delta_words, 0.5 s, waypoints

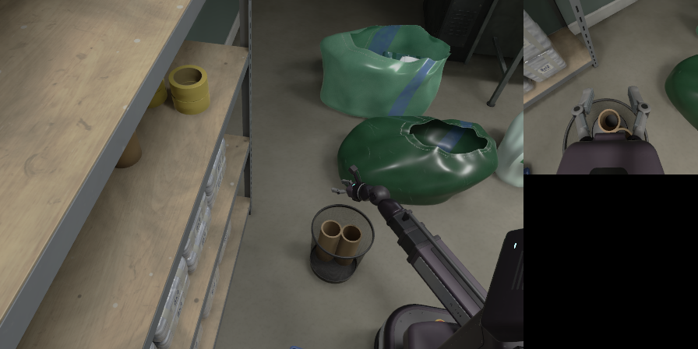R 319 1267 981, -57 53 63, 74 0 67, 49. Camera 1743, 1 77 63, 100 -2 0

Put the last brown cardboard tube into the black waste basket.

R up 128 tipaway 0
